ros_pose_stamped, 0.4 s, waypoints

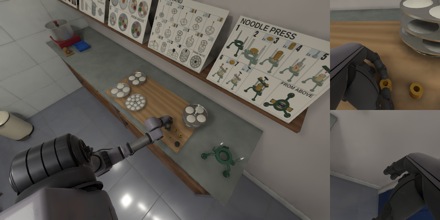R 523 -318 283, 0 -13 -99, 99 -11 1, 96, tips 15 -12 123, 26 105 124, 5 106 125, -16 106 122, -40 102 103. L 457 370 18, 27 -36 -89, -70 -71 7, 6, tips 15 -31 108, 22 -59 110, 5 -44 65, -12 -41 58, -27 -38 53. Base. Head 56 57. Camera 199 58 850, 30 46 -84, 83 -55 0
right_pose: {position: {x: 0.5229, y: -0.3176, z: 0.2831}, orientation: {x: 0.745, y: 0.664, z: -0.042, w: 0.046}}
right_gripper: {position: 0.0960}
right_thumb: {thumb_x: 0.0150, thumb_y: -0.0121, thumb_z: 0.1231}
right_index: {index_x: 0.0259, index_y: 0.1054, index_z: 0.1244}
right_middle: {middle_x: 0.0050, middle_y: 0.1063, middle_z: 0.1253}
right_ring: {ring_x: -0.0161, ring_y: 0.1062, ring_z: 0.1217}
right_little: {little_x: -0.0397, little_y: 0.1020, little_z: 0.1032}
left_pose: {position: {x: 0.4567, y: 0.3703, z: 0.0184}, orientation: {x: 0.902, y: -0.363, z: 0.199, w: 0.121}}
left_gripper: {position: 0.0056}
left_thumb: {thumb_x: 0.0154, thumb_y: -0.0306, thumb_z: 0.1081}
left_index: {index_x: 0.0219, index_y: -0.0588, index_z: 0.1095}
left_middle: {middle_x: 0.0050, middle_y: -0.0437, middle_z: 0.0654}
left_ring: {ring_x: -0.0116, ring_y: -0.0414, ring_z: 0.0578}
left_little: {little_x: -0.0273, little_y: -0.0384, little_z: 0.0534}
base: {forward: 0.0000, left: 0.0000, turn_left: 0.000}
head: {pan: 0.984, tilt: 0.992}

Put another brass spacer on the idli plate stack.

right_thumb: {thumb_x: 0.0150, thumb_y: -0.0120, thumb_z: 0.1231}
left_pose: {position: {x: 0.4717, y: 0.3677, z: 0.0662}, orientation: {x: 0.902, y: -0.363, z: 0.199, w: 0.121}}
left_gripper: {position: 0.0000}
left_thumb: {thumb_x: 0.0167, thumb_y: -0.0371, thumb_z: 0.1059}
left_index: {index_x: 0.0220, index_y: -0.0519, index_z: 0.1061}
left_middle: {middle_x: 0.0050, middle_y: -0.0447, middle_z: 0.0634}
left_ring: {ring_x: -0.0116, ring_y: -0.0424, ring_z: 0.0558}
left_little: {little_x: -0.0273, little_y: -0.0394, little_z: 0.0514}
